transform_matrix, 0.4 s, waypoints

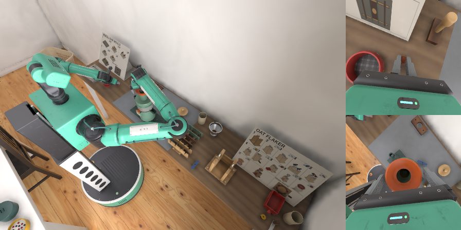R 475 -107 304, 20 32 -93, 86 -51 1, 110. L 530 355 31, 55 13 -82, 23 -97 -1, 14. Base. Camera 17 -826 1158, 42 40 -81, 68 -73 -1
right matrix: 0.466 0.863 0.195 0.475 0.801 -0.505 0.321 -0.107 0.376 0.006 -0.927 0.304; gripper: 0.110
left matrix: 0.804 0.225 0.550 0.530 0.183 -0.974 0.132 0.355 0.565 -0.006 -0.825 0.031; gripper: 0.014
base: 0.000 0.000 0.000

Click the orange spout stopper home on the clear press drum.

right matrix: 0.465 0.863 0.196 0.457 0.801 -0.505 0.321 -0.136 0.376 0.008 -0.926 0.386
left matrix: 0.822 0.044 0.569 0.516 0.035 -0.999 0.026 0.270 0.569 -0.001 -0.822 0.103; gripper: 0.000
